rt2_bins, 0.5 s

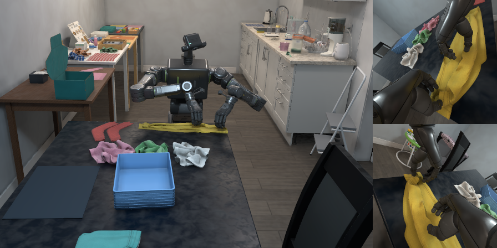R 481 53 800, 0 0 -100, 88 48 0, 29, tips 15 25 124, 21 69 125, 4 69 125, -13 69 122, -27 72 110. L 521 197 800, 0 0 -100, -71 71 0, 27, tips 15 -26 124, 21 -68 125, 4 -68 125, -12 -69 121, -28 -71 109. Base. Camera 2601 -64 1632, -93 2 -37, 2 100 2

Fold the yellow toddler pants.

0 128 128 117 128 130 126 178 128 128 128 128 128 128 128 128 128 128 128 128 128 128 128 128 127 119 128 128 128 182 128 128 128 128 128 128 128 128 128 128 128 128 128 128 128 128 128 128
